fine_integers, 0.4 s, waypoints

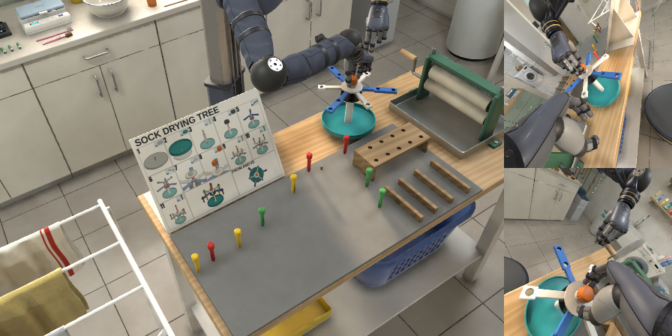R 404 -63 1060, 0 -1 -100, 12 99 -1, 37, tips 15 21 124, 24 73 125, 6 73 125, -10 41 63, -22 39 58. L 404 159 1061, 0 0 -100, -20 98 0, 35, tips 15 -22 124, 23 -72 125, 6 -72 125, -10 -40 66, -21 -39 60. Base. Camera 685 -1386 1984, -32 63 -71, 91 41 -5
40431,-6264,106037,1937,31312,-103,3720,1499,2071,12404,2402,7304,12540,570,7279,12493,-960,4071,6268,-2174,3896,5801,40446,15853,106139,-3107,31261,-18,3511,1476,-2167,12422,2343,-7155,12538,579,-7199,12534,-978,-3997,6578,-2112,-3877,5975,0,0,0

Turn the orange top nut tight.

40464,-6113,106086,-9834,29804,3,3785,1503,2054,12406,2401,7310,12538,670,7379,12493,-960,4071,6462,-2068,3893,5968,40464,15846,106136,-3106,31265,-21,3513,1448,-2135,12424,2338,-7184,12538,577,-7205,12531,-983,-3996,6564,-2086,-3870,5982,0,-1,-2
